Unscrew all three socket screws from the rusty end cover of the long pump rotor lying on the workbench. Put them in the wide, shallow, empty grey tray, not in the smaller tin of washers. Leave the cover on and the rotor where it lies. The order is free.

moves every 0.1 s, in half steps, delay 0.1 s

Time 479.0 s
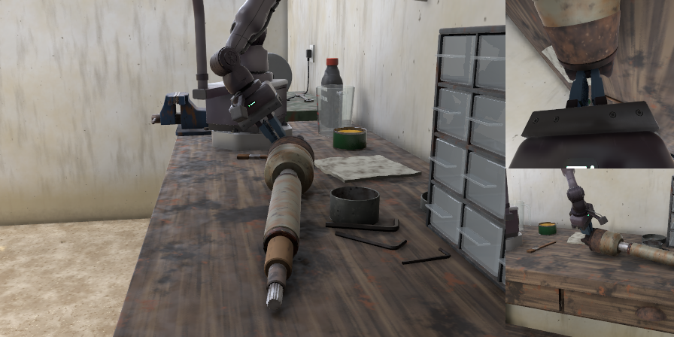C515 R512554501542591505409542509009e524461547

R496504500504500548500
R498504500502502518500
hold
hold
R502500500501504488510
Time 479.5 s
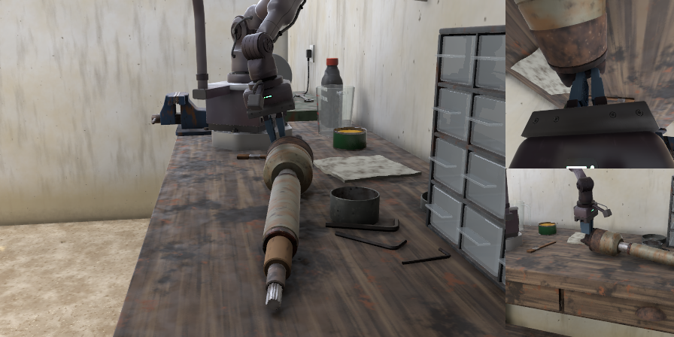C515 R511554501521598506402520508009e532462551

R504500500500504476508
R500500502498504456500
R500498502496506436500
R500498500493508428500e408518456
R500498498494506432500
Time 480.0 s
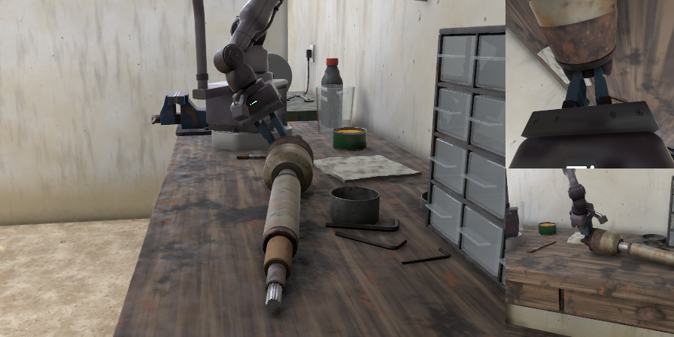C515 R512554502557582503418556511017e520461545

R500500498495504448500
R502500500497504466500
R502500500499502484500
hold
hold
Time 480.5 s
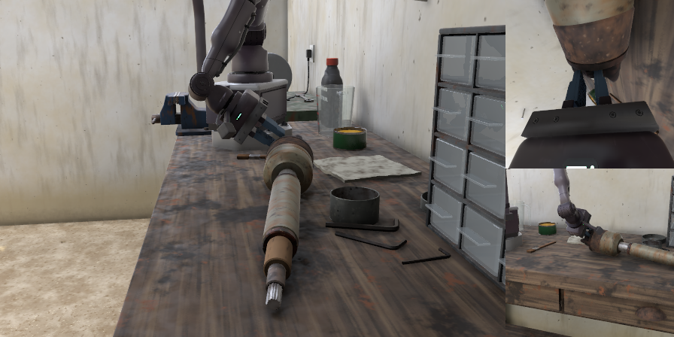C515 R512554501582558498443581511017e505468538

hold
R498502500501498514483
R498502500503498530500
R500502500505496552500
R500502500507494570500
R498502502507494580500e607484546
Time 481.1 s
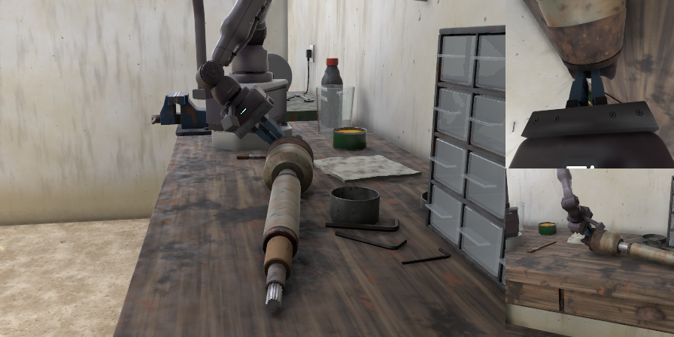C515 R512554501561579502421560511009e518462544

R496502502507496576500e607504546
R496502500504500546500
R498500500501502516500
hold
hold
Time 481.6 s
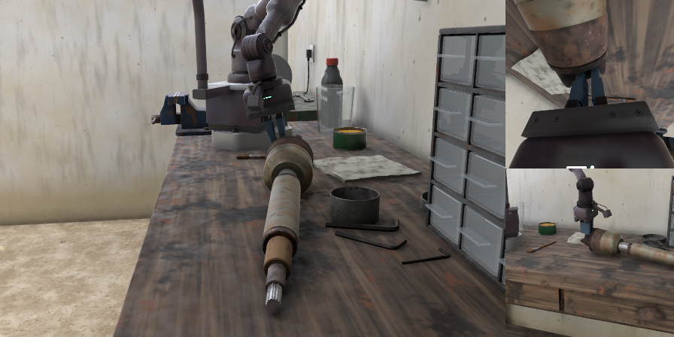C515 R511554501521598506402520508009e532462551

R502498500501502490510
R502498500500504476508
R502498500498506454500
R500498502496506438500
R498498500493506430500
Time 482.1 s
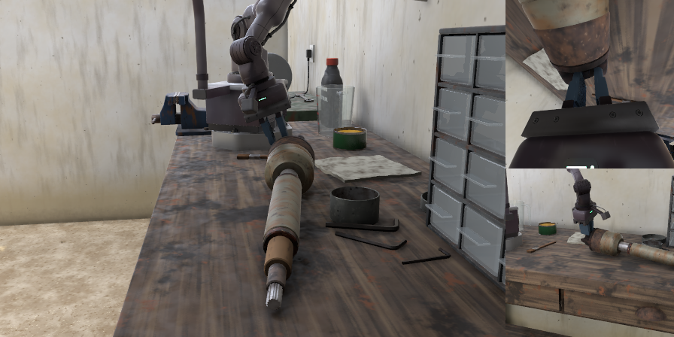C515 R512554501539592505408538510017e525461547

R500498498494506432500
R500500498495506448500e441534471
R502502500497504466500e474532482
R502502502499502484500e491518491
Re498506498
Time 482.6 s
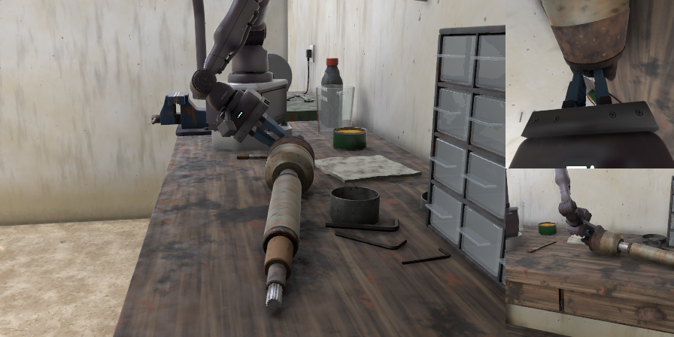C515 R512554501580560499441580512017e506468538

R500500500500500500500
hold
R500500500500500502483
R500500500501498512500
R498502500503498528500
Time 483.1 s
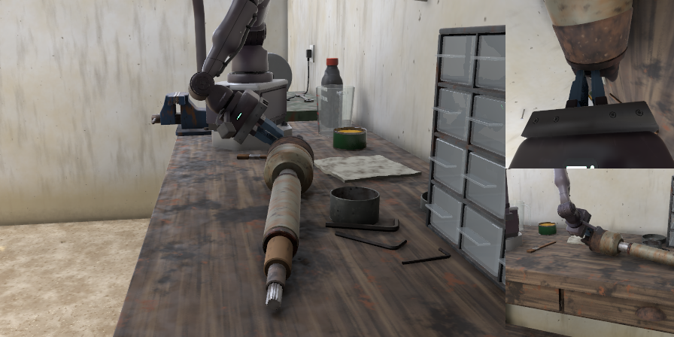C515 R512554501579561499440579511009e507468539

R500502502505496552500
R500504502507494572500
R498504502509494579500e607486546
R496504502509496575500e605506546
R496504500504500548500
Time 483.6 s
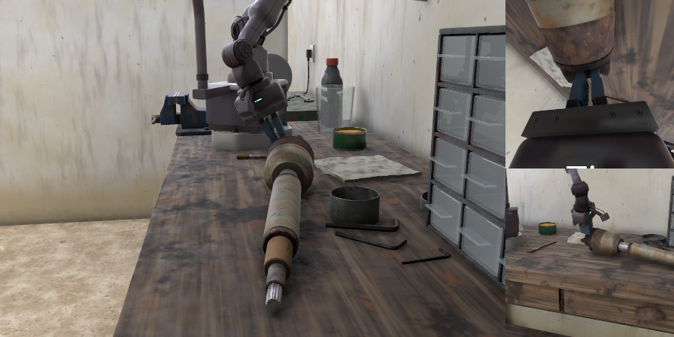C515 R512554501535593505407535509009e525462547

R498502500502502518500
hold
hold
R502500500501502490510
R502500500500504476508
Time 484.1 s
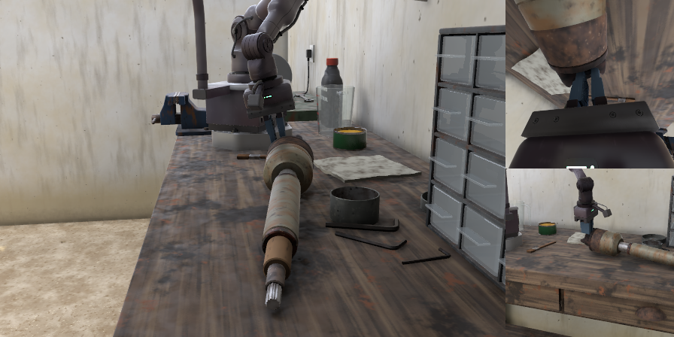C515 R511554501524597506403523509011e532463551

R502500502498506456500
R500498502496506438500
R500498500493506430500
R500500498494506432500e414532460
R500500498495504448500e439534470
